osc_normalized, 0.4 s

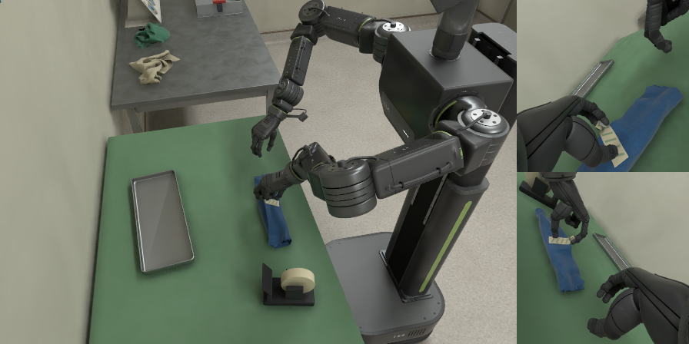R 445 -187 67, 12 7 -99, 84 52 14, 31, tips 12 17 104, 20 61 105, 5 61 105, -8 34 55, -18 33 50. L 461 -6 48, 12 -2 -99, -97 21 -12, 31, tips 12 -19 104, 20 -61 104, 5 -64 105, -8 -34 54, -18 -33 49. Base. Camera 621 750 912, -12 -70 -70, -98 18 -2

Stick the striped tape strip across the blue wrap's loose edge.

[0.000, 0.000, 0.000, 0.000, 0.000, 0.000, 0.23, 0.000, 0.000, 0.000, 0.000, 0.000, 0.000, 0.000, 0.000, 0.000, 0.000, 0.000, 0.000, 0.000, 0.000, 0.000, -0.020, 0.002, -0.025, -0.036, -0.187, 0.000, 0.20, -0.001, -0.006, 0.002, 0.007, 0.008, 0.007, 0.001, 0.013, 0.004, 0.000, 0.000, 0.000, -0.003, 0.001, 0.006, 0.000, 0.000, 0.000]
